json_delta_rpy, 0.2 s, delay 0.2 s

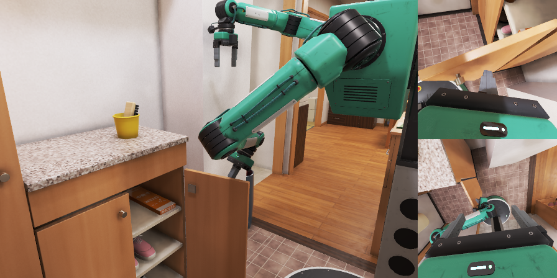R 577 36 615, 0 0 -100, 0 -100 0, 110. L 474 148 152, 20 54 -82, 92 -39 -2, 0. Camera -87 984 614, 60 -75 -27, -78 -62 0

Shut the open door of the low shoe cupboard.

{"left": {"position": {"x": -2.8, "y": 30.7, "z": -1.2}, "rotation": {"roll": 1.7, "pitch": -1.5, "yaw": -3.9}}}
